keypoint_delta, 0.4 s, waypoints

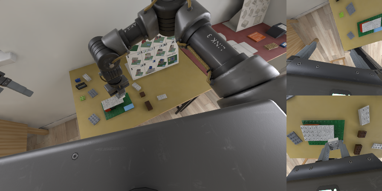R -129 506 269, 0 100 0, 78 0 62, 31. L -466 305 176, 0 100 0, 99 0 -12, 110. Camera 626, 0 89 46, 100 0 0

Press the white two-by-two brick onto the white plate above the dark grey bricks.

R493503505511501510490501490 L500500500
